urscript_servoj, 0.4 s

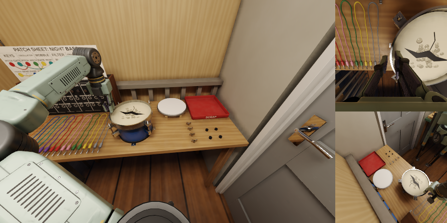R joints -56 111 83 78 71 101 -14, 773 144 179, 0 0 -100, -18 -98 0, 18. Torso joints 612. Head -16 39. Camera 238 -24 533, 75 -21 -63, -28 -96 0
servoj([-0.9856, 1.9403, 1.4456, 1.3571, 1.2319, 1.7638, -0.2429])
rq_move(218)
set_torso([0.612])
set_head([-0.2795, 0.6799])

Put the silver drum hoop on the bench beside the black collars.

servoj([-0.9967, 1.9125, 1.4647, 1.3957, 1.2512, 1.7290, -0.2578])
rq_move(255)
